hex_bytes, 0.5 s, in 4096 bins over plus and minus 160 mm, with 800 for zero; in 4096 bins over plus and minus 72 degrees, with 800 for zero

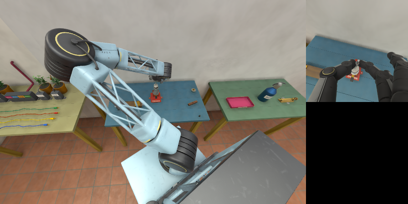R 28 642 745, -14 73 67, 96 -5 26, 3, tips 0 -14 174, 30 95 176, 0 12 177, -30 95 176. Camera 925, 0 80 60, 100 0 0

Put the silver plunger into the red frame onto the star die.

7AE7FD85B7E98067EBFFF800800800800800800800800800800800800
